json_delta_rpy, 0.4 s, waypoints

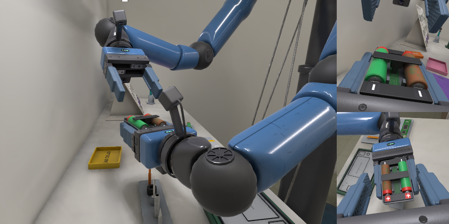R 588 89 218, -16 80 -57, 98 20 0, 70. L 585 97 143, 20 -98 0, -98 -20 0, 63. Base. Camera 680 489 277, -35 -91 -24, -93 36 3

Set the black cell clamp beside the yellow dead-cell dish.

{"right": {"position": {"x": -6.1, "y": 28.6, "z": -33.1}, "rotation": {"roll": 0.5, "pitch": 0.2, "yaw": 0.0}}, "left": {"position": {"x": 0.0, "y": 0.2, "z": 0.2}, "grip": 0.55}}
